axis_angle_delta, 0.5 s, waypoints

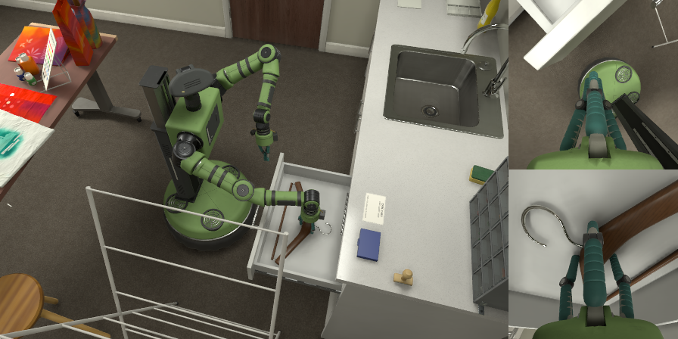R 644 -260 14, 4 0 -100, -50 -87 -2, 63. L 378 6 85, 18 -33 -93, -20 -94 29, 2. Camera 671 -1089 1638, -18 54 -82, 96 26 -4

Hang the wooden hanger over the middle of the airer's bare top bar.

right position: -2.9 0.4 15.0; rotation: 0.88 0.14 0.46 4.4; gripper: 5.3
left position: 0.0 0.0 0.0; gripper: 0.0
